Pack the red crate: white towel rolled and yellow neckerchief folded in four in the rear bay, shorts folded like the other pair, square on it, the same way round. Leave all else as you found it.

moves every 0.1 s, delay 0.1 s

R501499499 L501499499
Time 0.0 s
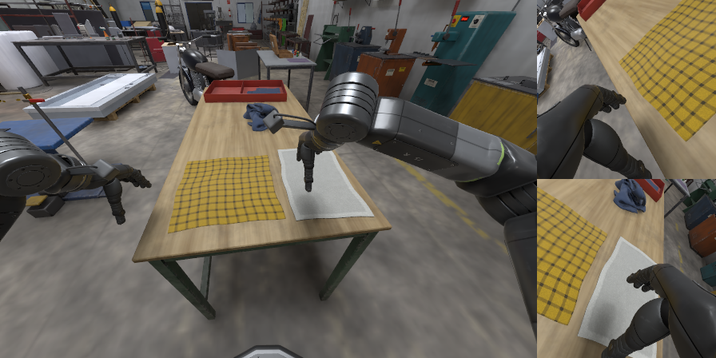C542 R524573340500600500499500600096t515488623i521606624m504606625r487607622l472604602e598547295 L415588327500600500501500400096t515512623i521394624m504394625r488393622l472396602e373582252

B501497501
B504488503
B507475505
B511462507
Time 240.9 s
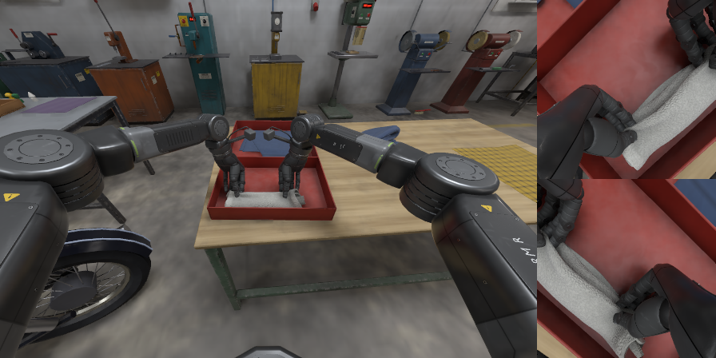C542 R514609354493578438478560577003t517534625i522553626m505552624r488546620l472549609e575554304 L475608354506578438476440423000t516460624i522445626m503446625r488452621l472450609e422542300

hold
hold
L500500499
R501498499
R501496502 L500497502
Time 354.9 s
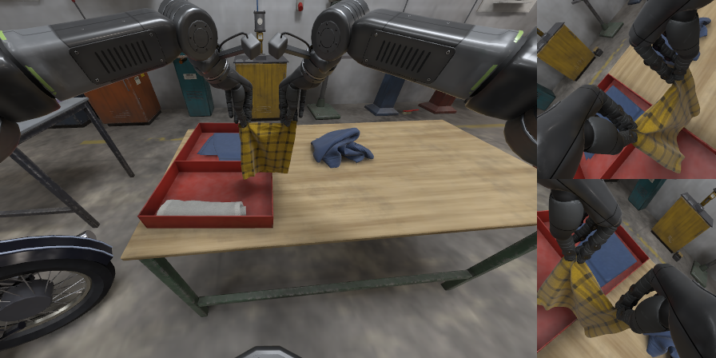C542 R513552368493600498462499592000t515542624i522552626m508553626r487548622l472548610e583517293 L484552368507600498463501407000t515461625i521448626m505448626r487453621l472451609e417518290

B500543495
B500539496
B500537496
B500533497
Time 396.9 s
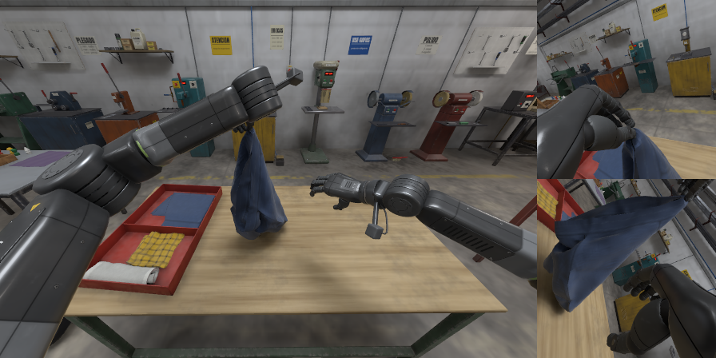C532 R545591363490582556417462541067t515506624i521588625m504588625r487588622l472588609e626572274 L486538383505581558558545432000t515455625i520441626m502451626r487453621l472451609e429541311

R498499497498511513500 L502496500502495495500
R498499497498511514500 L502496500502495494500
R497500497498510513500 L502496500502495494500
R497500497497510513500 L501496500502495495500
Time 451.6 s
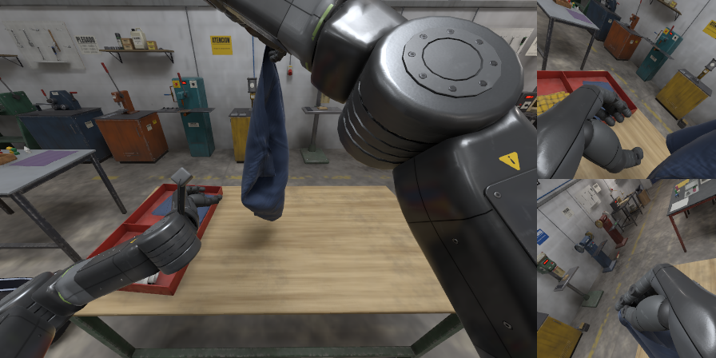C532 R502488388489534593599508508000t513547623i522550626m503550627r487547622l472549609e532508293 L459577351541541582590499455047t515484624i521422625m504423625r488422622l472420609e395594287

hold
hold
hold
hold
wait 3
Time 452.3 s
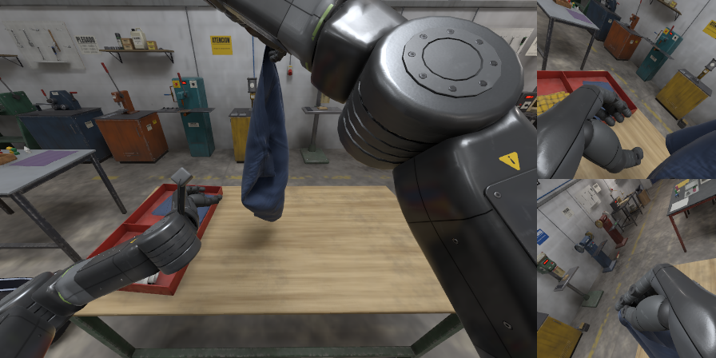C532 R502488388489534593599508508000t513547623i522550626m503550627r487547622l472549609e532508293 L459577351541541582590499455047t515484624i521422625m504423625r488422622l472420609e395594287

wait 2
R502513499498500500500 L499505498
R502528501495500500500 L498511497
R502538503493500499500 L497516497
R502537504494500499500 L497515497
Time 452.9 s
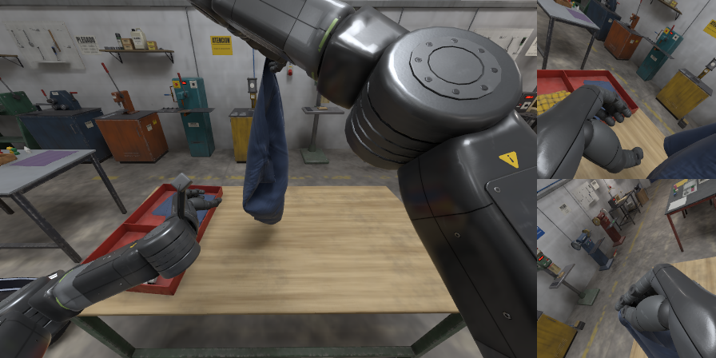C532 R502496389489538592599509508000t513547623i522550626m503550627r487547622l472549609e535509296 L458580350541541582589500455047t515484624i521422625m504423625r488422622l472420609e394595285

R501537503494500499500e510509510 L497515497
R502534502494499499500e508507509 L497514496
R502525503494496495500 L498512497
R502515505496493489500 L499509498
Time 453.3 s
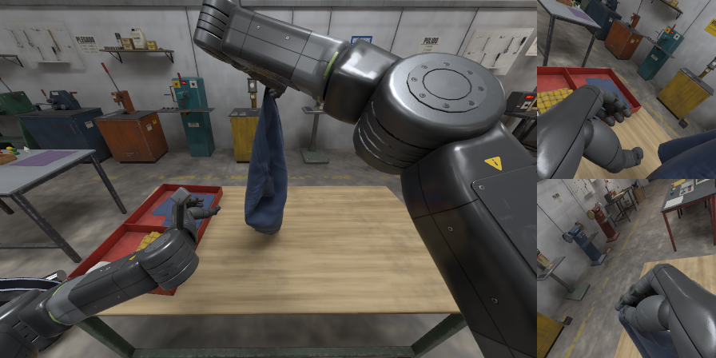C532 R502511390490546588599507508000t513548623i522550626m503550627r487547622l472549609e540513300 L457587349541541582590500455047t515484624i521422625m504423625r488422622l472420609e392598280

R502509506497491486500e510509508 L500506499
R502508506497490486500 L499506499
R502508507497490486500 L499507499
R501507507498490486500e511509507 L500507499e497500497
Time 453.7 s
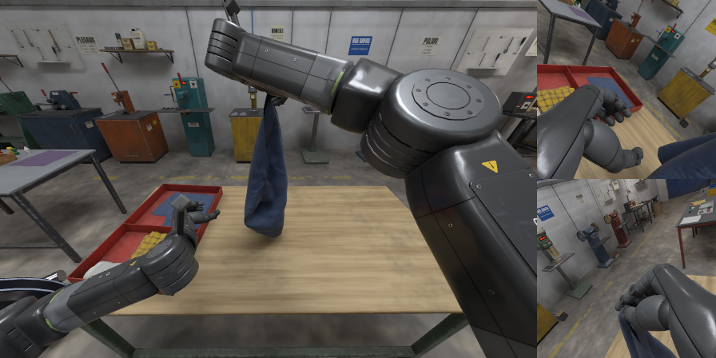C532 R503516394488552584597489521000t513548623i522550626m503551627r487547622l472549609e544516303 L456590349541541582589500455047t515484624i521422625m504423625r488422622l472420609e391599278

R501507506498490486500 L500506498e497500497
R501508506498490486500 L500506498e498499497
R502507506498490486500 L500506498
R502507506498490486500 L500506499
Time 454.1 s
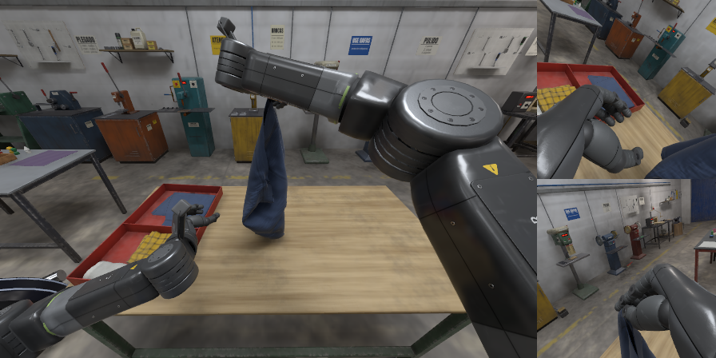C532 R502520397488557581589471534000t512549622i522550626m502552627r487547622l472549609e549519305 L456593349541541582590500455047t515484624i521422625m504423625r488422622l472420609e389599276

R502508506498490486500 L499507499
R501508506498490486500 L499506499
R501508506498490485500 L499506498
R501507506498490486500 L500506498
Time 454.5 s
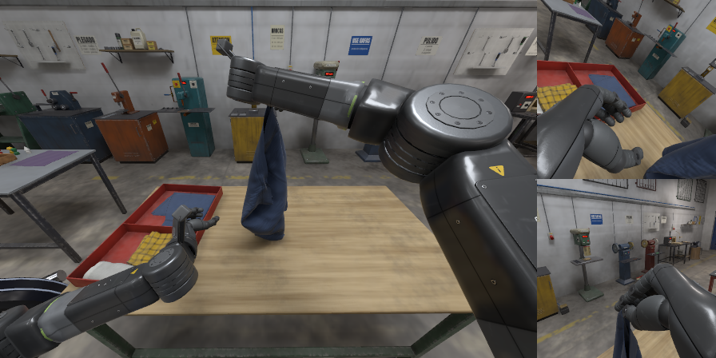C532 R502524400488562577576455547000t512549622i522550626m502552627r487547622l472549609e553520306 L455596349541541582589500455047t515484624i521422625m504423625r488422622l472420609e388600274

R501507506497490486500 L500507499
R502507507497490486500 L500506499
R503508508498490486500 L499506499
R502509508498489486500 L499506499
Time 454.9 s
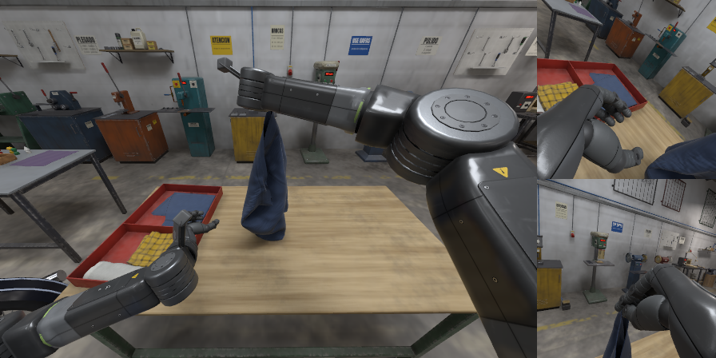C532 R502528403491567573558444559000t512549622i522549625m502553627r487547622l472549609e556521307 L454599349541541582589500455047t515484624i521422625m504423625r488422622l472420609e388601273

R502510508497489486500e508503501 L498506499
R502510508497489487500e507501500 L498506498
R502510508497488487500 L499506498
R502510508498488486500 L499506499
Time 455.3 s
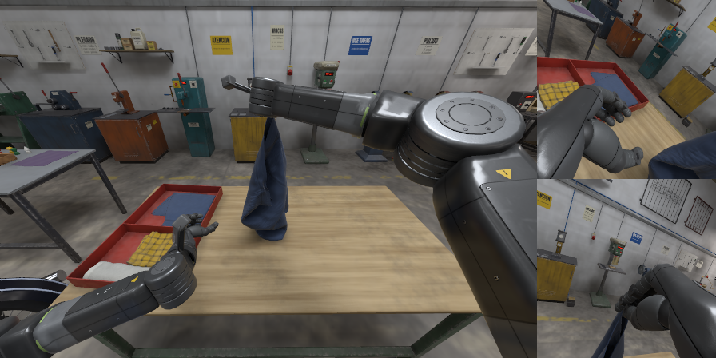C532 R503533407494572570536437568000t511549622i522549625m502554628r487547622l472549609e559522307 L453602349541541582589500455047t515484624i521422625m504423625r488422622l472420609e387601271

R503510509498489486500 L499506499
R503511509497489487500 L499506499
R502510509497489487500 L499506499
R502508507498489487500 L498506499
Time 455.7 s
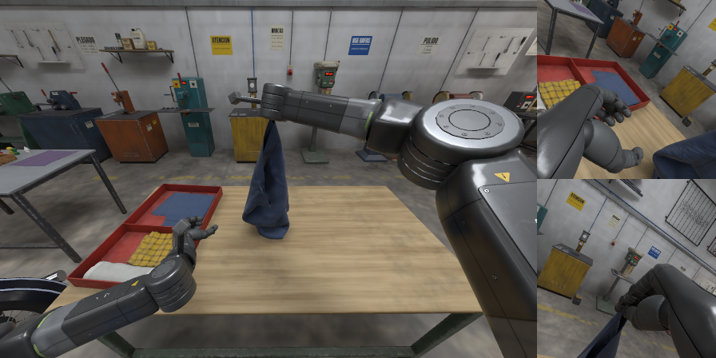C532 R503538411497575566515435574000t511550622i522548625m502554628r487547622l472549609e562524308 L452605349541541582589499455047t515484624i521422625m504423625r488422622l472420609e386602269

R502504504499493492500
hold
hold
R501498498500500500500 L501499498
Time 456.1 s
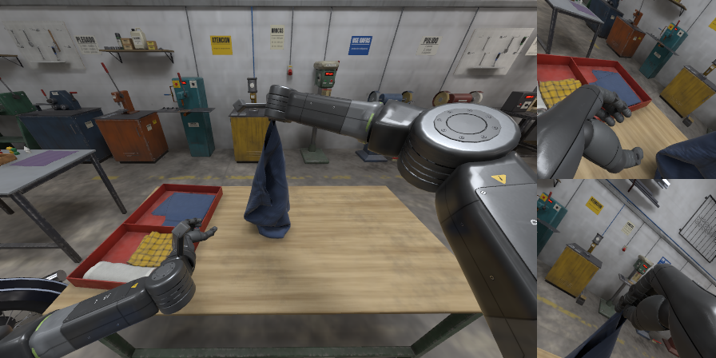C533 R504540413499576564500436576000t511550622i522548625m502554628r487547622l472549609e563525308 L452607349541541582590500455047t515484624i521422625m504423625r488422622l472420609e385602267

hold
hold
hold
hold
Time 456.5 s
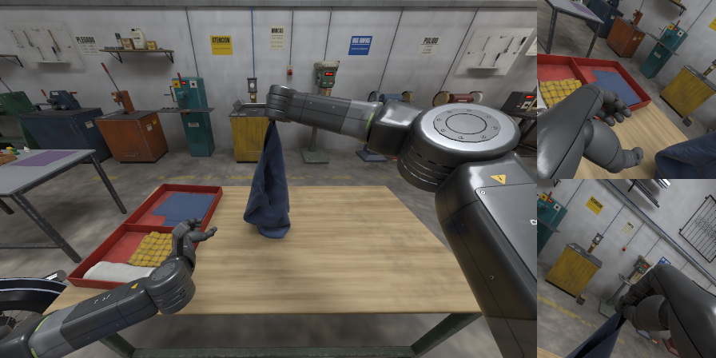C532 R504540413499577564500436577000t511550622i522548625m502554628r487547622l472549609e562525309 L451607349541541582589500455047t515484624i521422625m504423625r488422622l472420609e385602267

hold
hold
hold
hold
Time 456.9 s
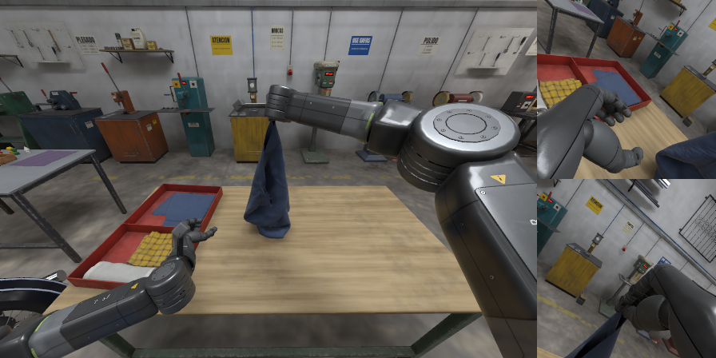C532 R503540413499577564500436577000t511550622i522548625m502554628r487547622l472549609e562525309 L451607349541541582589500455047t515484624i521422625m504423625r488422622l472420609e385602267

hold
hold
hold
hold
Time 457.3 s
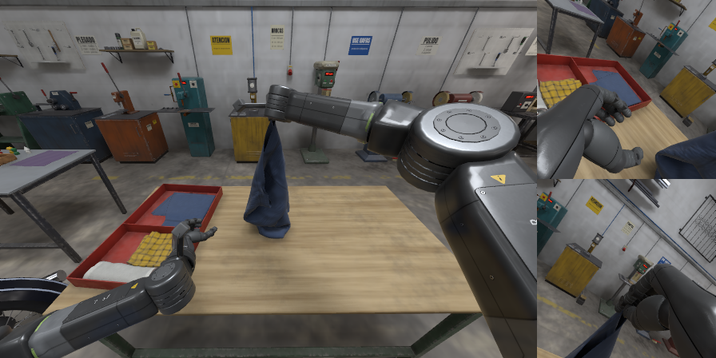C532 R503540413499577564500436577000t511550622i522548625m502554628r487547622l472549609e562525309 L451607349541541582589500455047t515484624i521422625m504423625r488422622l472420609e385602267

hold
hold
hold
hold
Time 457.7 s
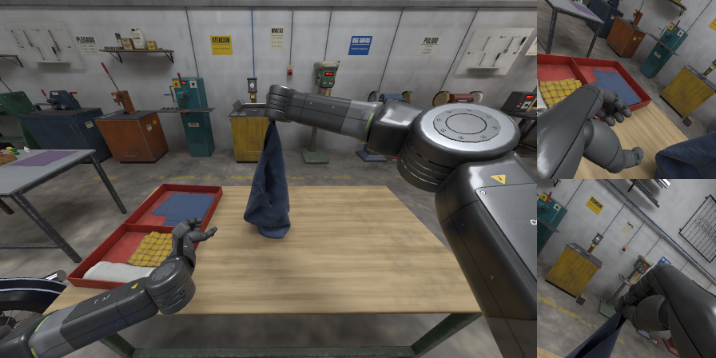C532 R503540413499577564500436577000t511550622i522548625m502554628r487547622l472549609e562525309 L452607349541541582589500455047t515484624i521422625m504423625r488422622l472420609e385602267

hold
hold
hold
hold
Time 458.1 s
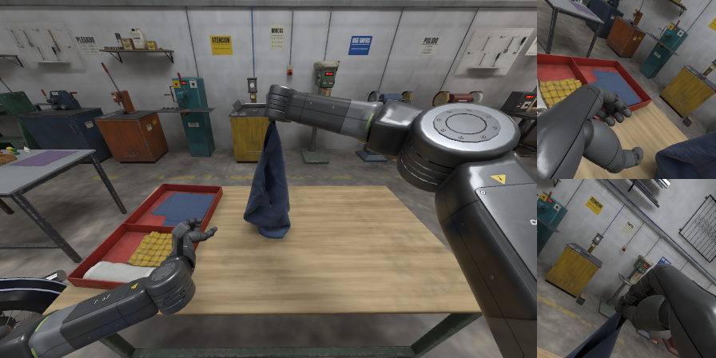C532 R503540413499577564500436577000t511550622i522548625m502554628r487547622l472549609e562525309 L452607349541541582589500455047t515484624i521422625m504423625r488422622l472420609e385602267

hold
hold
hold
B500498500
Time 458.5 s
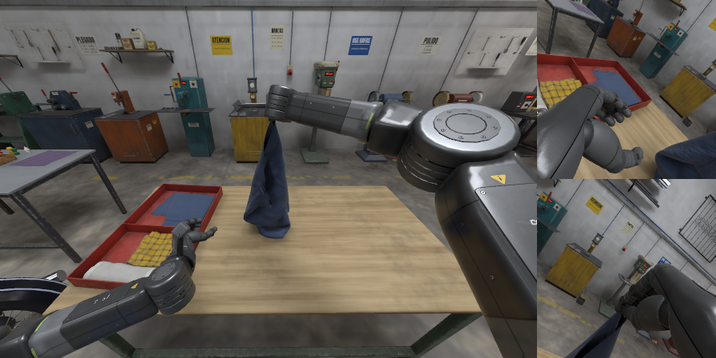C532 R503540413499577564500436577000t511550622i522548625m502554628r487547622l472549609e562525309 L452607349541541582589500455047t515484624i521422625m504423625r488422622l472420609e385602267

B500491500
B500482500
B500472500
B500463500
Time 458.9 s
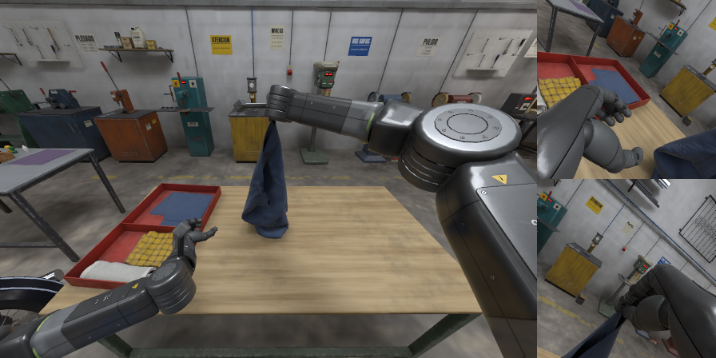C532 R504540413500577564499436577000t511550622i522548625m502554628r487547622l472549609e565525309 L452607349541541582589499455047t515484624i521422625m504423625r488422622l472420609e388602268

B500455500
B501448501
B501443501
B501439501
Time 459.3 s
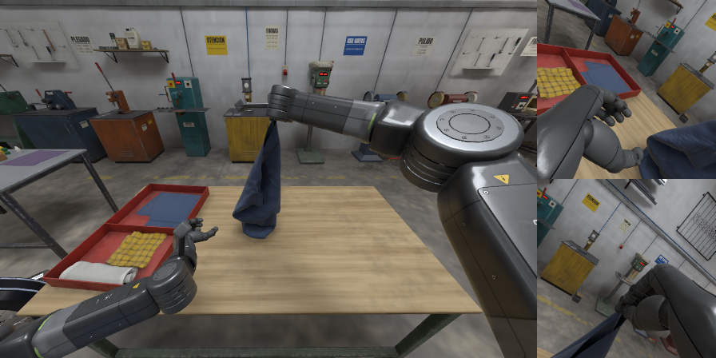C532 R505540413499577564500436577000t511550622i522548625m502554628r487547622l472549609e564525309 L452607349541541582589500455047t515484624i521422625m504423625r488422622l472420609e386602268

B500435500
B500433500
B500431500
B501433501
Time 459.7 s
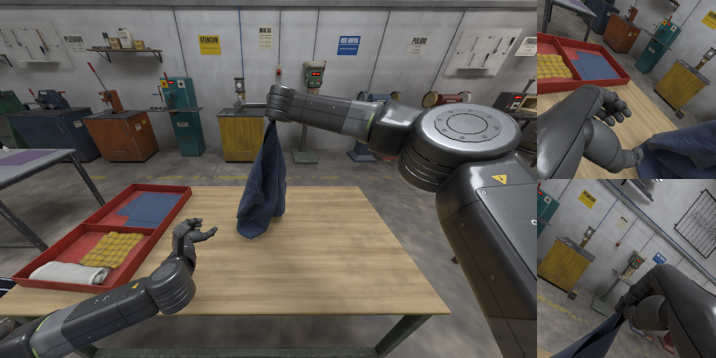C533 R504540413499577564500436577000t511550622i522548625m502554628r487547622l472549609e563525308 L452607349541541582589499455047t515484624i521422625m504423625r488422622l472420609e386602267

B501434501
B501438501
B500442500
B500448500
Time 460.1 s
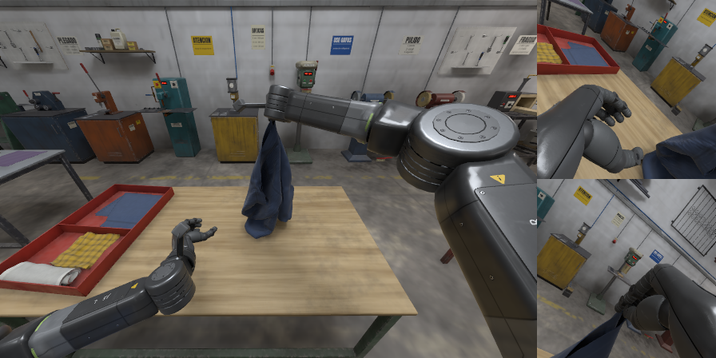C533 R503540413499577564500436577000t511550622i522548625m502554628r487547622l472549609e558525308 L451607349541541582590500455047t515484624i521422625m504423625r488422622l472420609e381602267

B500455500
B501462500
B501470500
B500479500
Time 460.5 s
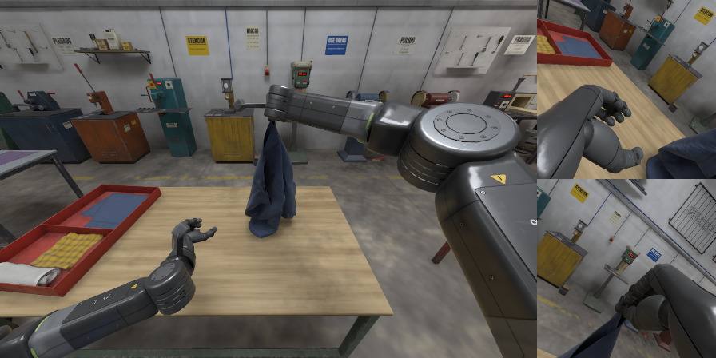C532 R503540413499576564500436577000t511550622i522548625m502554628r487547622l472549609e560525309 L451607349541541582590500455047t515484624i521422625m504423625r488422622l472420609e382602268

B500488500
hold
hold
hold
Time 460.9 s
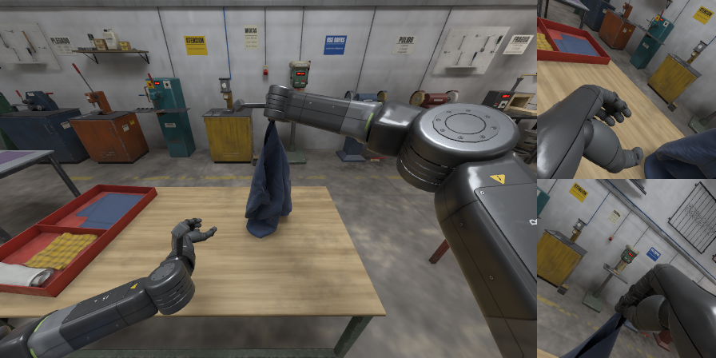C532 R503540413499577564500436577000t511550622i522548625m502554628r487547622l472549609e561525309 L451607349541541582590500455047t515484624i521422625m504423625r488422622l472420609e384602267

hold
hold
hold
hold
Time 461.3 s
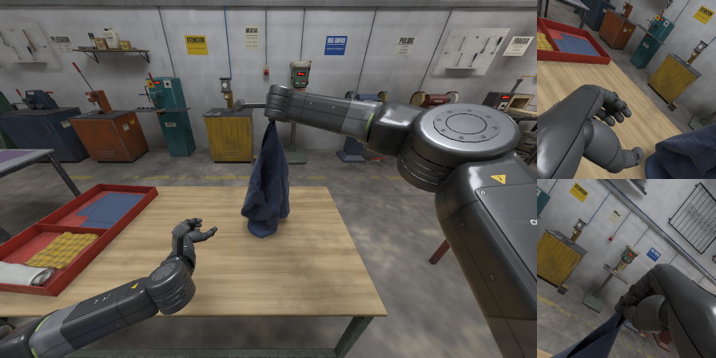C532 R504540413499577564500436577000t511550622i522548625m502554628r487547622l472549609e563525309 L452607349541541582589499455047t515484624i521422625m504423625r488422622l472420609e385602267

hold
hold
R500498498
hold
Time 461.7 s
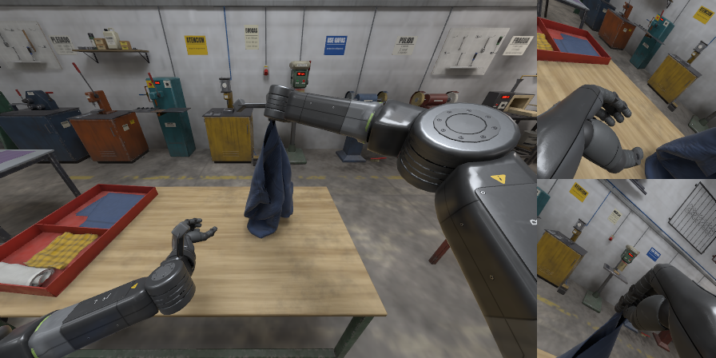C532 R503540413499577564500436577000t511550622i522548625m502554628r487547622l472549609e562525308 L451607349541541582590500455047t515484624i521422625m504423625r488422622l472420609e385602267

hold
hold
hold
hold
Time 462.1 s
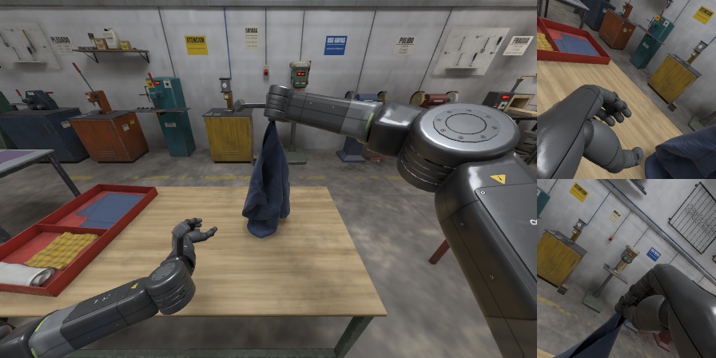C532 R503540413499577564500436577000t511550622i522548625m502554628r487547622l472549609e562525309 L451607349541541582589500455047t515484624i521422625m504423625r488422622l472420609e385602267

hold
hold
hold
hold
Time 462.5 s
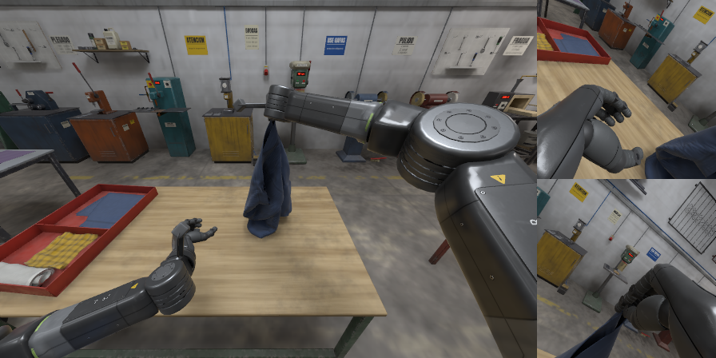C532 R503540413499577564500436577000t511550622i522548625m502554628r487547622l472549609e562525309 L452607349541541582589499455047t515484624i521422625m504423625r488422622l472420609e385602267

hold
hold
hold
hold
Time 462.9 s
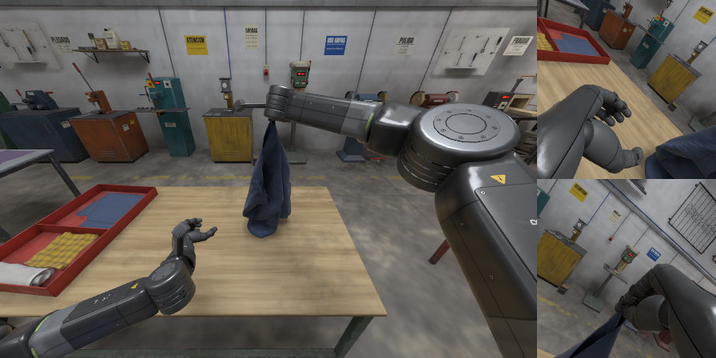C532 R503540413499577564500436577000t511550622i522548625m502554628r487547622l472549609e562525309 L452607349541541582589500455047t515484624i521422625m504423625r488422622l472420609e385602267

hold
hold
hold
hold
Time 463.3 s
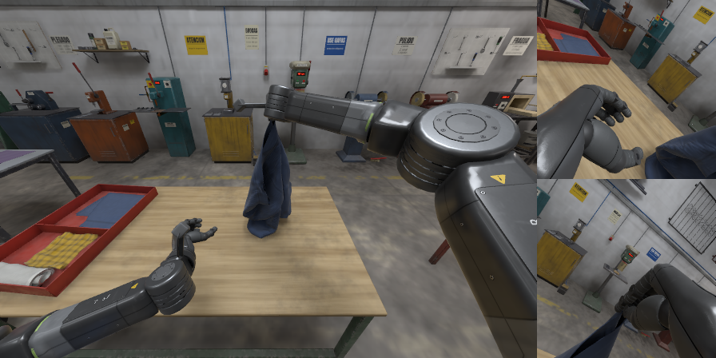C532 R503540413499577564500436577000t511550622i522548625m502554628r487547622l472549609e562525309 L451607349541541582589500455047t515484624i521422625m504423625r488422622l472420609e385602267

hold
hold
hold
hold
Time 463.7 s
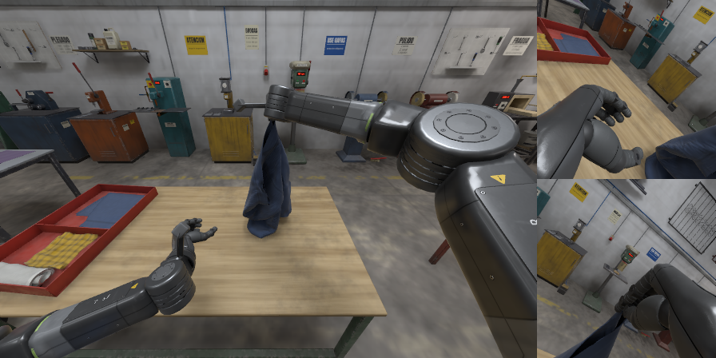C532 R503540413499577564500436577000t511550622i522548625m502554628r487547622l472549609e562525309 L452607349541541582589500455047t515484624i521422625m504423625r488422622l472420609e385602267

hold
hold
hold
hold
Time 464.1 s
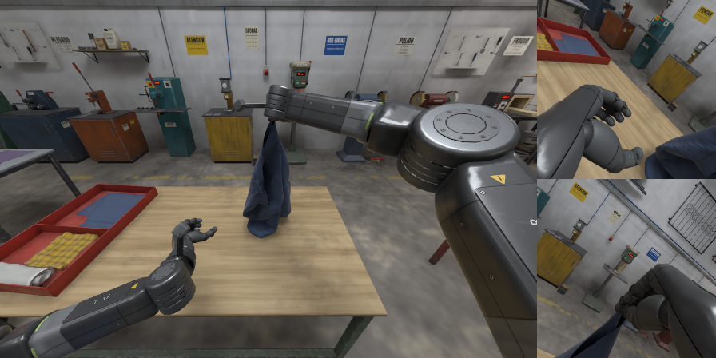C532 R503540413499577564500436577000t511550622i522548625m502554628r487547622l472549609e562525309 L451607349541541582589500455047t515484624i521422625m504423625r488422622l472420609e385602267

hold
hold
hold
hold
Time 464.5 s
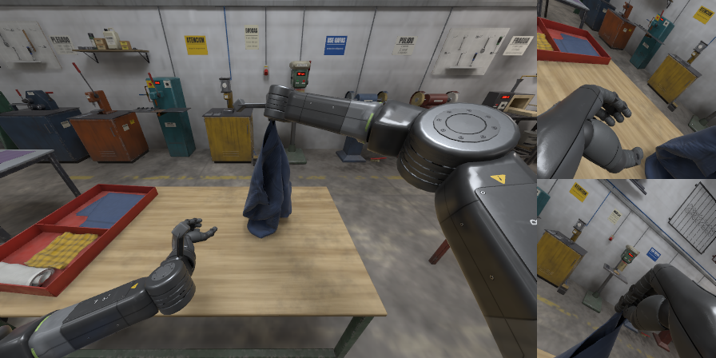C532 R503540413499577564500436577000t511550622i522548625m502554628r487547622l472549609e562525309 L452607349541541582589500455047t515484624i521422625m504423625r488422622l472420609e385602267

hold
hold
hold
hold
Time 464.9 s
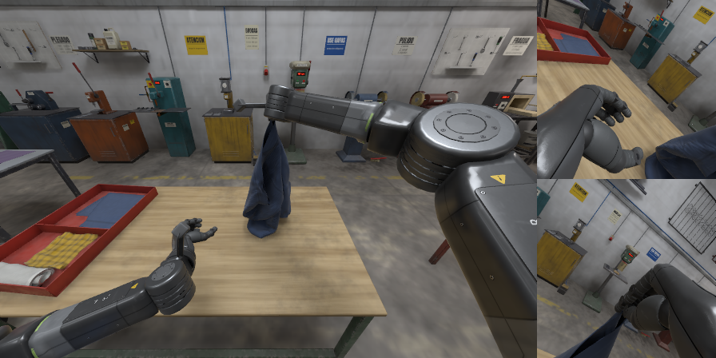C532 R503540413499577564500436577000t511550622i522548625m502554628r487547622l472549609e562525309 L452607349541541582589500455047t515484624i521422625m504423625r488422622l472420609e385602267

hold
hold
hold
R500490495501500500500 L504496498503500506500r500503500l500502500
R498483493503500500500 L508493497506501511500t500493500i500504500m500502500
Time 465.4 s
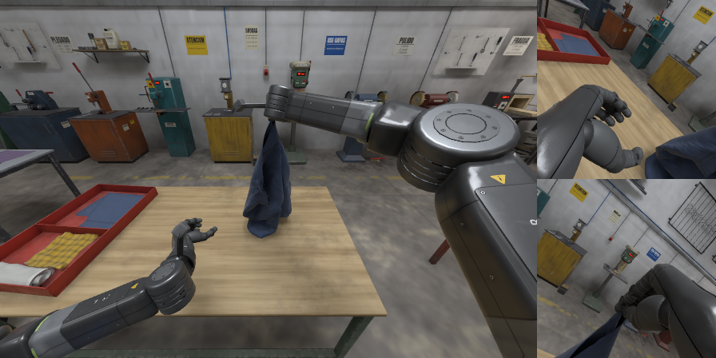C532 R503540413499577564500436577000t511550622i522548625m502554628r487547622l472549609e562525309 L452607349541541582589500455047t515484624i521422625m504423625r488422622l472420609e385602267

R497478491504500500500 L510491497507501514500t500498500i500502500r500502500l500502500
R498479491503500500500 L510491497507501514500t500494500i500503500m500502500
R498478491503499500500 L510492497507501514500t500501500i500501500
R497479491503499500500 L510492496507502514500i500499500
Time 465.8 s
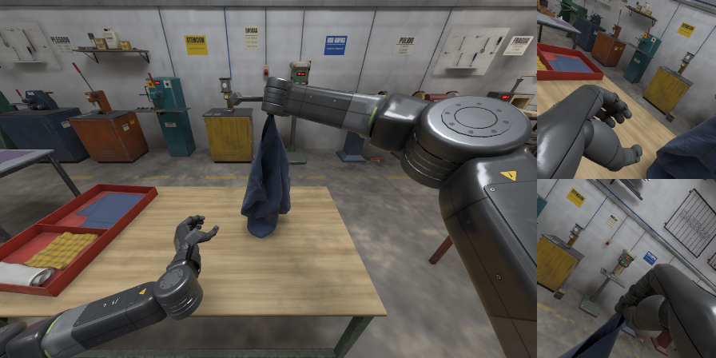C532 R502533411499574567500433574000t511550622i522548625m502554628r487547622l472549609e562523307 L454604348535540585587519455041t515480624i521425625m504425625r488424622l472422609e388604270

R497479492504500500500 L511492497507502514500i500499500e505499508
R497478491504500500500 L510492497507501514500e504498508
R497479491504500500500 L509492497507501513500e505499507
R498479491503500500500 L510492497507502514500e504500506
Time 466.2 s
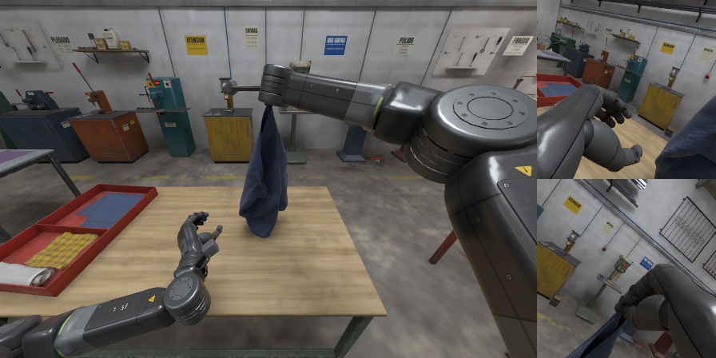C532 R500526408499571570499430571000t511550622i522548625m502554628r487547622l472549609e562519306 L457602348530539587582537456042t515481624i521425625m504425625r488424622l472422609e390604273

R498479491503500500500e497491494 L510492497507502514500e504500506
R498479491504500500500e497490494 L510492497507501514500e504500506
R497481491 L511494497510499513500e508503506
R497484490502500500500 L513496497512497512500
